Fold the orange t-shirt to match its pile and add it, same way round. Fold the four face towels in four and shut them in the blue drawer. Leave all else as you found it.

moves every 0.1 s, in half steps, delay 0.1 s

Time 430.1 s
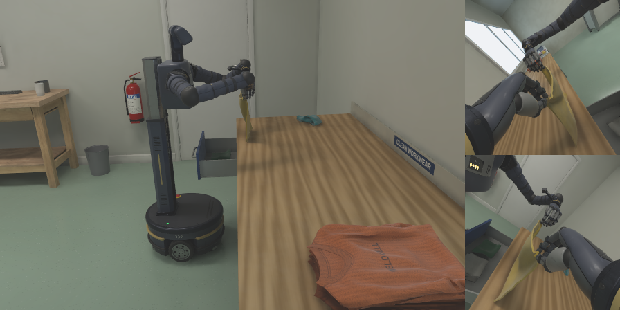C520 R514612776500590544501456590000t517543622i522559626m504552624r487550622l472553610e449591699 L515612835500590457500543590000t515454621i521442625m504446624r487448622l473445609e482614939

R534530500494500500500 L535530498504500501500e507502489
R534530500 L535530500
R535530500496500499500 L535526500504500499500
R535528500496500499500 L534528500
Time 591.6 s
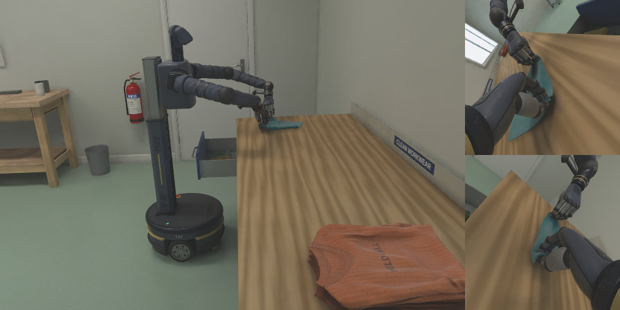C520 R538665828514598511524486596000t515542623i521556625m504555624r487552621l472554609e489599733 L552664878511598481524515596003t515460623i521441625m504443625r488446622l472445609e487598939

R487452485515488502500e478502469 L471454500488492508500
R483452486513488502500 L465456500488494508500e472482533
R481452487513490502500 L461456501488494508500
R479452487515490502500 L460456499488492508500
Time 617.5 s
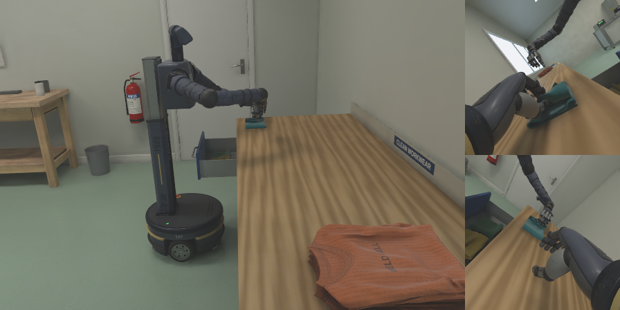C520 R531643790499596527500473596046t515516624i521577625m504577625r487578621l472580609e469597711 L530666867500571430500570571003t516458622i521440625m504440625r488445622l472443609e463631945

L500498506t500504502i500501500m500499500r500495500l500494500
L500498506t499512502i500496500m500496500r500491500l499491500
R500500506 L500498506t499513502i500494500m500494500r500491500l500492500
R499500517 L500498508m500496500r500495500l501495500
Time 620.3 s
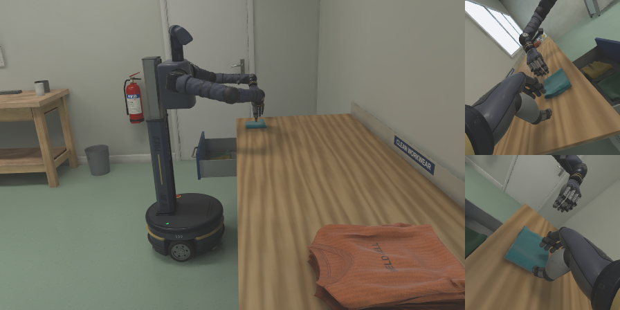C520 R531658845500598519500481598046t515516624i521577625m504577625r487578621l472580609e495600745 L529647905502593463494537593037t515479625i521427626m504427625r487426622l472425609e454609961

R500506500
R500516500
R500528500
R499536502
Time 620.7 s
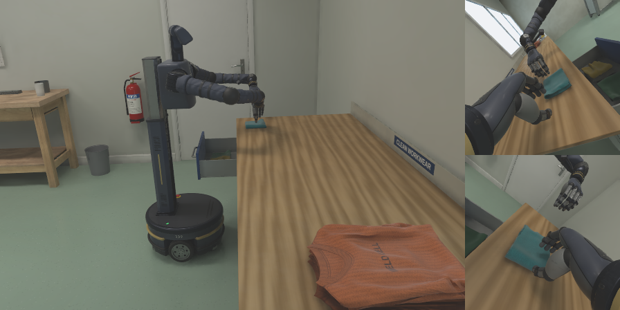C520 R531660845500598519500481598046t515516624i521577625m504577625r487578621l472580609e495602745 L529647905502593463494537593037t515479625i521427626m504427625r487426622l472425609e454609961

R499540502
R499540502498500501500e502514512
R499532502
R501520502
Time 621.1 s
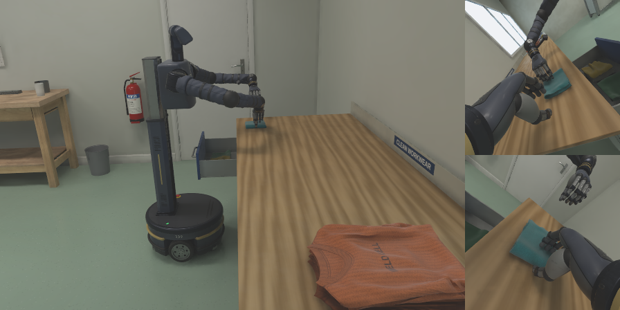C520 R531669845499598518500482598046t515516624i521577625m504577625r487578621l472580609e494606747 L529647904502593463494537593037t515479625i521427626m504427625r487426622l472425609e454609961

R500512500
R500510500
R500510500
R498508501t500501500r500497500l500497500
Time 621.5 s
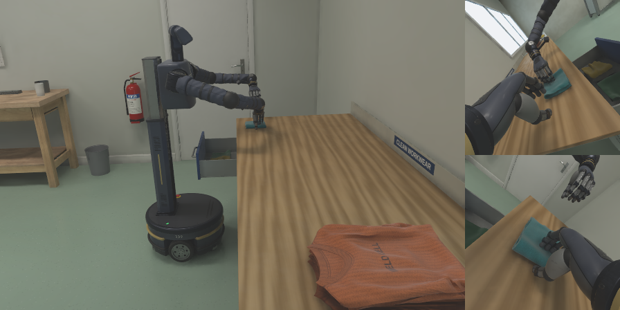C520 R531671846500598519500481598045t515516624i521577625m504577625r487578621l472580609e494608748 L529647904502593463494537593037t515479625i521427626m504427625r487426622l472425609e454609961

Rt501506500i500498500m500499500r500494500l500494500
R499508502t501511499i500495500m500497500
R499506504t501517497i500492499m500496499
R499506504t501519496i500489498m500494499r500497500l500498500
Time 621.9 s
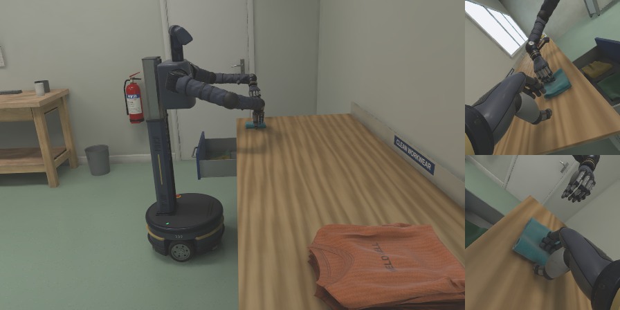C520 R531672846500598519500481598037t515523624i521575625m504575625r487573622l472574609e494608748 L529647904502593463494537593037t515479625i521427626m504427625r487426622l472425609e454609961

R499506504t501515496i500490498m500494499r500496500l500497500
Rt501510498i499491499m500494500r500496500l500496500
R501506502i499492499m500495500r500496500l500495500
R501506502t500504499i500493499m500495500r500497500l500496500
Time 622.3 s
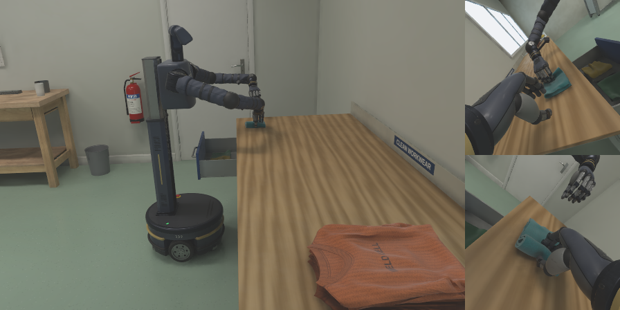C520 R531671847500598519500481598013t516540620i521567624m504569624r487568621l472571609e494608749 L529647904502593463494537593037t515479625i521427626m504427625r487426622l472425609e454609961

R500506500t500505499i500493499m500495500r500496500l500496500
R500506500i500493499l500496500
R501508502t500506499m500496500r500497500
R501508502t500507498i500493498m500495499r500497500l500497500
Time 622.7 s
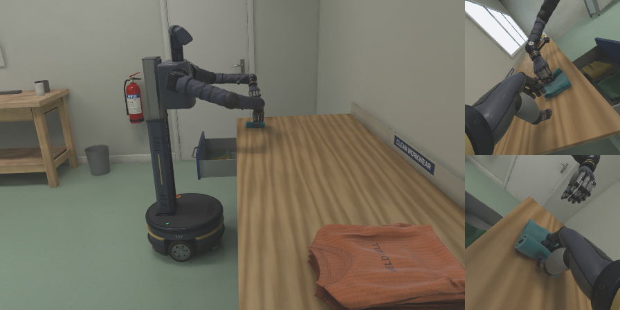C520 R531671848500598519500481598010t516540621i521564624m504566624r487564621l472566609e495608750 L529647904502593463494537593037t515479625i521427626m504427625r487426622l472425609e454609961

R499508502t500508497i500492498r500497500
R499508502m500496499r500497500l500498500
R499508504
Rt500509497
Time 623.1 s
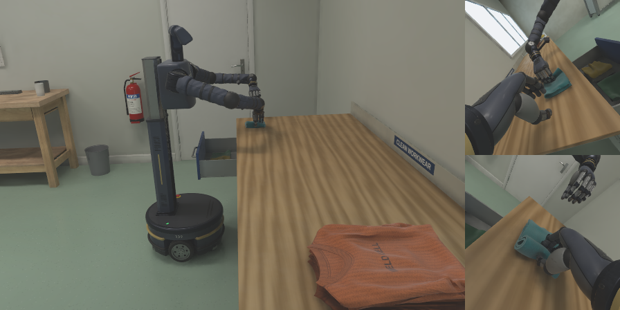C520 R531671849500598519500481598008t516540621i521562624m504563624r487561621l472563609e495608750 L529647904502593463494537593037t515479625i521427626m504427625r487426622l472425609e454609961

R499508504
R499508504m500497500l500499500
R499508504i499492498r500499500
R499508504
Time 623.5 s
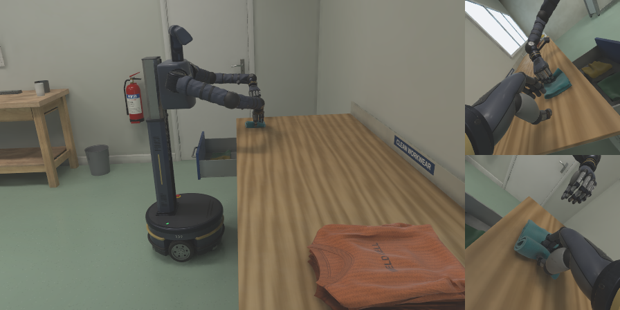C520 R531671850500598519500481598007t516540621i521562624m504562624r487560621l472562609e495608751 L529647904502593463494537593037t515479625i521427626m504427625r487426622l472425609e454609961

R499508504t501510497m501497499l501499500
Ri500492498m501497499
R501508502r500500501
Rt501511496m500496499l500499500
hold
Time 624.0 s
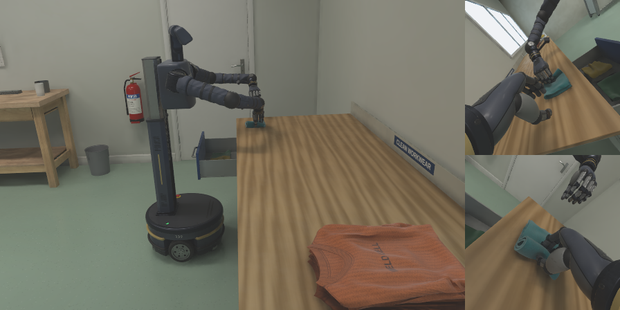C520 R531671850500598519500481598007t516540622i521562625m504562624r487558621l473561609e495608752 L529647904502593463494537593037t515479625i521427626m504427625r487426622l472425609e454609961

Ri500491497
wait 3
R497504503500500500500 L501500502
R498496507502500501500 L502498506
R498486513504500501500r500499500 L500496513
R497474518504500501500l500499500 L498496515
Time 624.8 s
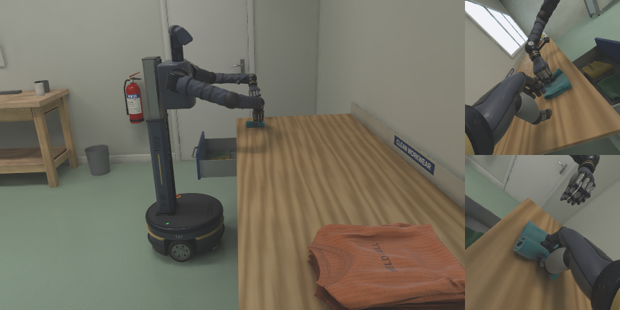C520 R531670852500598520500480598007t517540622i521562625m504561624r487558622l473560609e495608752 L529646905502593463494537593037t515479625i521427626m504427625r487426622l472425609e454609961

R496464522506500500500 L497494518
R497460524508500500500m500496499e506486505 L496494520
R497458524510500499500e506486505 L498494520
R499458523510500499500e503492503 L498494520
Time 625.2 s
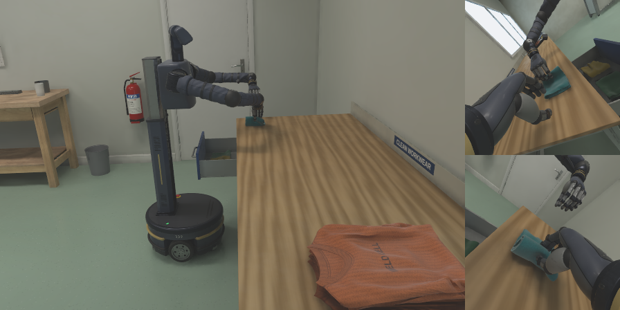C520 R530663857500597525500475597006t517540622i521562625m504561625r487557622l473559609e496607753 L528645909502593463494537593037t515479625i521427626m504427625r487426622l472425609e453608962

R499458523509500502500t500511496e504492505 L498492520
R497460524509500502500e504492507 L498494520
R497458524510500499500e504490505 L496494520
R496458522510500499500i499490497 L496494522
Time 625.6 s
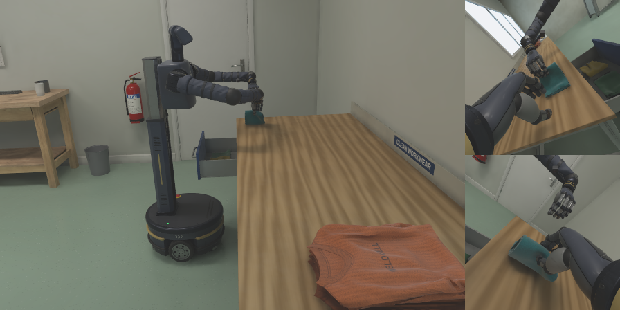C520 R530653862499595532500468595006t517540622i521562625m504561625r487557622l473559609e497604754 L528644914502593463494537593037t515479625i521427626m504427625r487426622l472425609e452607963

R496456520508500500500 L496494520
R495456518506500500500m500495498 L496492520
R494460516506500500500t501511496 L498492520
R494466514506500500500 L498494515
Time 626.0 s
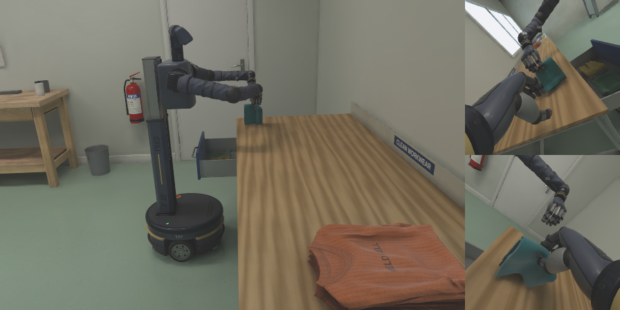C520 R529644867500593537500463593006t516541622i521562625m504561625r487557622l473559609e498602755 L527642918502593463494537593037t515479625i521427626m504427625r487426622l472425609e450606964

R497474509506500500500 L497496511
R499482504l500499500 L498498507
R499492502
L500500500
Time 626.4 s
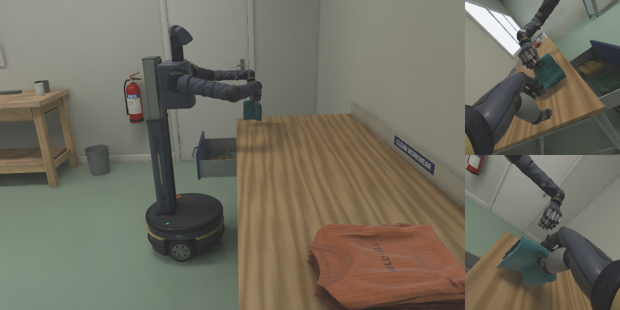C520 R528639869500591540500460591006t516541622i521562625m504561625r487557622l473559609e498601755 L527642921502593463494537593037t515479625i521427626m504427625r487426622l472425609e450605964

R500500500
hold
hold
hold
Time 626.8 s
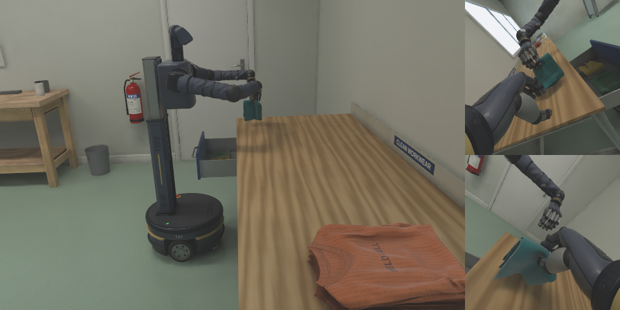C520 R528639869500591540500460591006t516541622i521562625m504561625r487557622l473558609e498600755 L527642921502593463494537593037t515479625i521427626m504427625r487426622l472425609e450605964

hold
Rr500499500 L502500499
hold
hold
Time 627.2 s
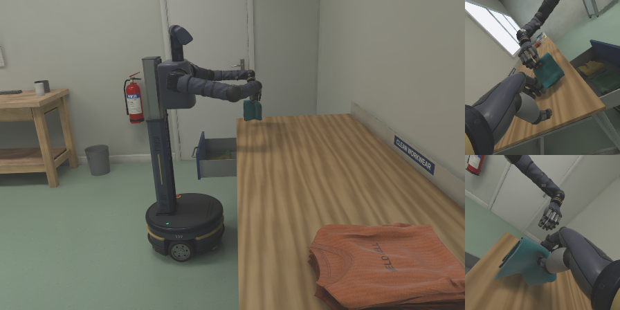C520 R528639869500591540500460591006t516541622i521562625m504561625r487557622l473558609e498600755 L527642921502593463494537593037t515479625i521427626m504427625r487426622l472425609e450605964

hold
hold
hold
hold
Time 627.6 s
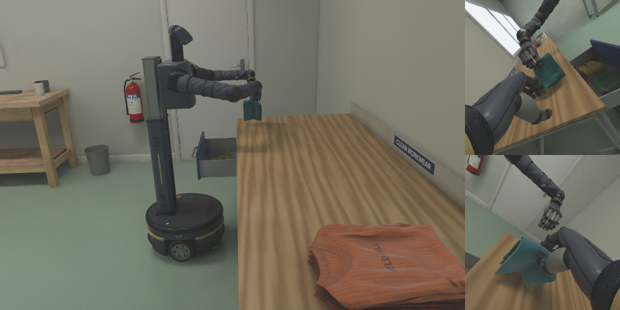C520 R528639869500591540500460591006t516541622i521562625m504561625r487557622l473558609e498600755 L527642921502593463494537593037t515479625i521427626m504427625r487426622l472425609e450605964

hold
hold
hold
hold
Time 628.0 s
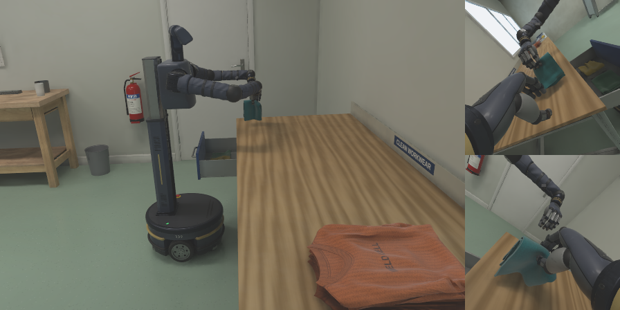C520 R528639869500591540500460591006t516541622i521562625m504561625r487557622l473558609e498600755 L527642921502593463494537593037t515479625i521427626m504427625r487426622l472425609e450605964

hold
hold
hold
hold
